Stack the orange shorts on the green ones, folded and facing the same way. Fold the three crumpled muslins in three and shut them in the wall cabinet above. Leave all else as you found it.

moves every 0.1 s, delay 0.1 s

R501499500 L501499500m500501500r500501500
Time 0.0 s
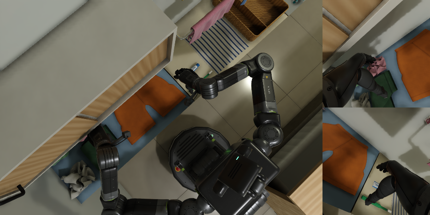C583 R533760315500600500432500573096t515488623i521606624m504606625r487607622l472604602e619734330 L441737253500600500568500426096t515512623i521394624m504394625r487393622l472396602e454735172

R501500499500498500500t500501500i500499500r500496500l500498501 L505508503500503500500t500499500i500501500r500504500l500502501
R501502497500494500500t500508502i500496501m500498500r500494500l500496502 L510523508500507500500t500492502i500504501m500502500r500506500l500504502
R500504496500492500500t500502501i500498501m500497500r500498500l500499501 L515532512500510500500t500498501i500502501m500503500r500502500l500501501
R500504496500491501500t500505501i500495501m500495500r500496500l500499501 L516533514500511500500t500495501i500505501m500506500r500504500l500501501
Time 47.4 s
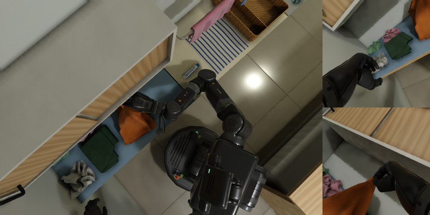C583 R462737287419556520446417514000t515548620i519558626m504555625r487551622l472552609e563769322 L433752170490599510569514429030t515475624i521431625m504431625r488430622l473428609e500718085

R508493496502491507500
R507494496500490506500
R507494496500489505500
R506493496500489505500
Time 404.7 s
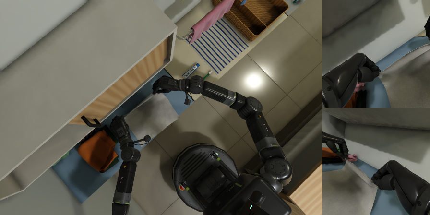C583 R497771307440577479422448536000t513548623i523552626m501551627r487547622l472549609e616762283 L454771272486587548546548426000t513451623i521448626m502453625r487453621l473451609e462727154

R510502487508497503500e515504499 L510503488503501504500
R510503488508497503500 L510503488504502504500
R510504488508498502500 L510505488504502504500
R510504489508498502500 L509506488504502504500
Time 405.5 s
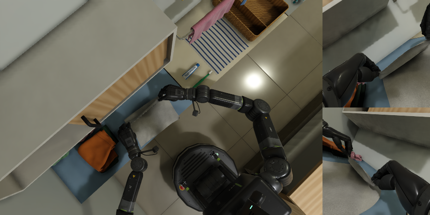C583 R504775298435576492425437519000t512548623i523552626m501551627r487547622l472549609e628766281 L461775263479580556538560429000t513451623i521448626m502453625r487453621l473451609e462737143

R509509490507501503500 L508509490504500504500e503512492
R508509490507501504500 L508510491504500505500
R507510491507500504500 L508511492504501505500
R507512492507500503500 L507513492504501504500
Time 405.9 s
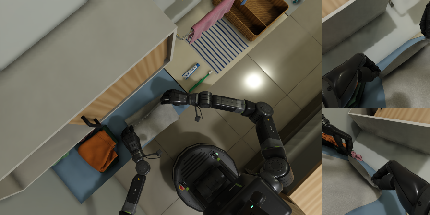C583 R508779294431572502429431512000t513548623i523552626m504553628r487547622l472549609e634770278 L464780259474574561533567433000t513451623i521448626m502453625r487453621l473451609e463743139

R507512492506500503500 L506511492504500504500
R505507494504500502500 L504506495
L502502498
hold
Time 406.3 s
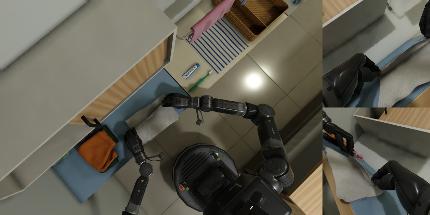C583 R510784292428569507431428506000t513548623i523552626m504553628r487547622l472549609e637772275 L466784257471571564530571436000t513451623i521448626m502453625r487453621l473451609e465749136

hold
hold
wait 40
R500500501 L500500500
R499501502500501501500 L499501501501501501500
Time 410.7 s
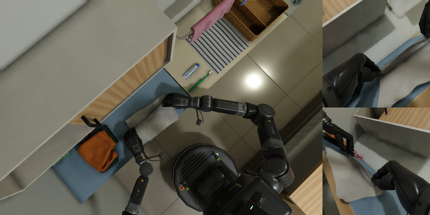C583 R509784292428569507431428506000t513548623i523552626m504553628r487547622l472549609e637772275 L466784257471571564530571436000t513451623i521448626m502453625r487453621l473451609e465749136

R498501502 L498501502
R498501501500500501500 L498501502501500501500
R499500501
hold
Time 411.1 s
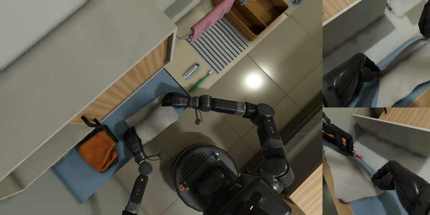C583 R508785293428569507432427507000t513548623i523552626m504553628r487547622l472549609e636772276 L465785258470570565529572436000t513451623i521448626m502453625r487453621l473451609e465750137

hold
hold
R500496496500501499500t505524487i496481491m501487493 L500497499499499499500t506476487i498519492m503507496r500499500
R500495497500504497500t504515493i497487494m500491494r500502500l500502500 L500495499498498499500t504485493i499514494m502504497r500498500l500498500
R501495499500506496500t502496500i498500499m499502498r500507500l500507500 L501494499498498499500t502504499i499501498m500494500r500492500l499493500
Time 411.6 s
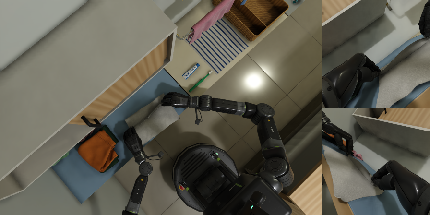C583 R508785293428569507432427507000t513548623i523552626m504553628r487547622l472549609e636773275 L465785258470570565529572436000t513451623i521448626m502453625r487453621l473451609e465750137

R502495500500506496500t501493501i498500499m499500497r500506500l500505500 L502495499497498499500t501506501i499499500m500496500r500495500l499495500
R502495499499505497500t502486502i498505499m500505498r500509500l500510500 L502495498497498498500t501514502i499494500m500493499r500492501l500492500
R503496498499505497500t503490502i499502499m500501499r500503500l500504500 L503496498497498498500t501512503i498499499m500493501r500497501l500497500
R504496497500504498500t503487501i499508499m500508500r500507500l500506500 L503496497t500514501i498493498m501489500r500493500l501494500
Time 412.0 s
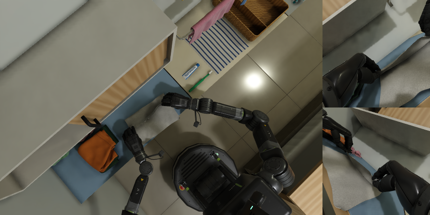C583 R509783293432573512429431512000t513543623i522555626m504554625r487553622l472555609e633781267 L465783258470573561532568435000t515454623i522444627m504449625r487447621l472445609e464747138

R504496496t501496500i500504500m500503500r500503500 L504496496t500503500i499499499m500496500r500498500l500497500
R505496495t499495500i500507500m500507500r500508500l500507500 L504497495t500505500i500494500m500494500r500493500l500493500
R506497493t499499500i500503501m500503501r500504500 L505497494t500502500i501497500m500498500r500496500e499497498
R508498492t499495500i500506500m500506500r500507500l500507500 L507497492t500506500i500493500m500493500r500492500l500492500e499497497
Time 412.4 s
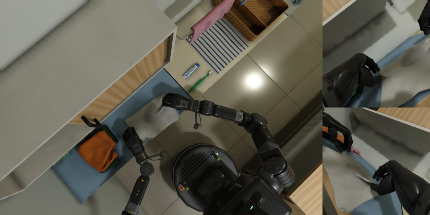C583 R510782292434574515428433516015t516531624i521562625m504561625r487561622l472563609e633784264 L466782256470575559534567434013t515467625i521440625m504439625r487440622l473438609e464746138

R508498493 L507497492i500495500m500495500e499499496
R505498495 L505498495e500500498
Rt500499500 L502499498
R500498500500500500500
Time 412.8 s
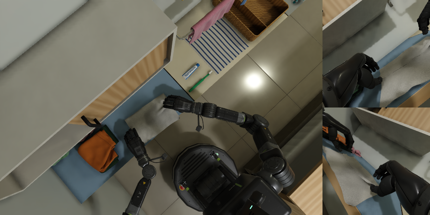C583 R513782289435574515428433516026t515526624i521567625m504567625r487568622l472569609e635785263 L469782253470575559534567434025t515473624i521433625m504433625r487433622l473430609e464746136

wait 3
L501498500
hold
L501498500
R501499499
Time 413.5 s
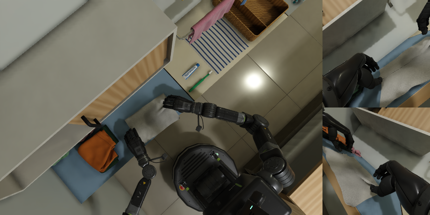C583 R513781289435574515428433516026t515526625i521568625m504567625r487568622l472570609e635785263 L469781253470575559534567434026t515473624i521433625m504432625r487432622l473430609e464745136

hold
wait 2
R506495491500505500500t500499500i500501500m500501500r500501500l500501500 L508496492500498500500t500502500i500499500m500499500r500499500l500499500
R511492483500510500500t500498500i500502500m500503500r500502500l500503500 L514493484500497500500t500503500i500498500m500498500r500498500l500498500
R514491479500513500500 L516493481500497500500i500498500m500498500l500498500
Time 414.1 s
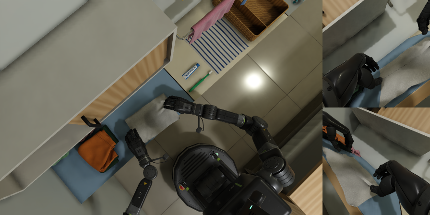C583 R514780287435574517428433519027t515526625i521568625m504568625r487569622l472570609e635787260 L471781251469575559535567434027t515474624i521432625m504432625r487432622l473430609e464746135

R514493480500513500500t500498500i500502500m500502500r500502500 L515494482500497500500t500502500i500498500m500498500r500498500l500498500
R514496481500513500500 L515497483500497500500t500502500i500498500m500498500r500498500l500498500e501501495
R514499481500513500500t500498500m500501500l500501500 L514499483500497501500t500503500i500497500m500498500r501497500l500497500e501501495
R516501480500513500500t500499500e496514456 L514501482500497501500m500498500e502503495
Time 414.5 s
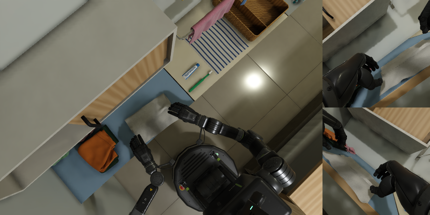C583 R519778280439574528433433531031t515524624i521570625m504570625r487571622l472572609e631797242 L476779244467575558538567436032t515476624i521430625m504430625r487429622l473427609e464746132

R516502478500513500500t500499500i500501500r500501500e501510461 L514502482500496500500t500502500i500498500m500498500r500498500l500498500
R513503481500513499500e500507467 L512503485500496500500t500502500i500498500m500497500r500498500l500498500
R509504486500512499500e498504472 L509504489500497500500t500502500m500498500
R504507493500508500500e501502484 L505507494
